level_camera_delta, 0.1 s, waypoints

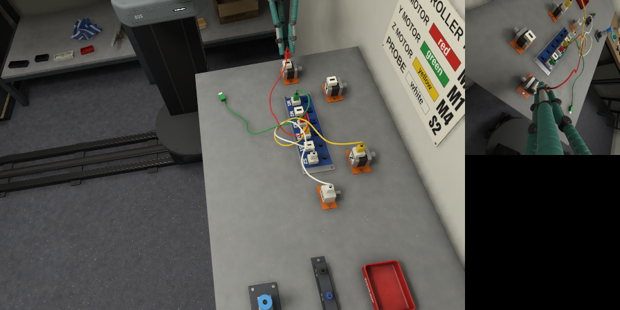R 87 676 740, 6 79 -61, 11 -61 -78, 19. Camera 774, -9 86 50, 99 11 0

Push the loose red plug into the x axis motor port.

R500510500500500500488
